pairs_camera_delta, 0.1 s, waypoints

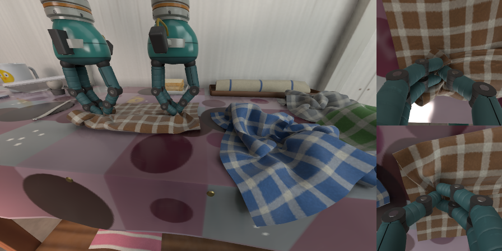R -27 -41 278, 0 88 48, -100 -4 8, 0, tips 0 -6 144, 12 4 146, -12 1 145. L -185 -38 274, 1 88 48, 99 5 -10, 0, tips 0 7 145, 12 -3 146, -12 -4 146. Base. Head 6 29. Camera 925, 0 -88 -48

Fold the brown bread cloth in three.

R: position x=+2 y=+1 z=+1 rotation rx=+0.0 ry=+0.0 rz=+0.0 thumb thumb_x=+0 thumb_y=+26 thumb_z=-17 index index_x=+0 index_y=-22 index_z=-13 middle middle_x=+0 middle_y=-18 middle_z=-12 | L: position x=-2 y=+1 z=+2 grip=+1 thumb thumb_x=+0 thumb_y=-29 thumb_z=-20 index index_x=+0 index_y=+21 index_z=-13 middle middle_x=+0 middle_y=+22 middle_z=-13 | base forward=+1 left=-1 turn_left=+0.0 | head pan=+0.8 tilt=-0.3
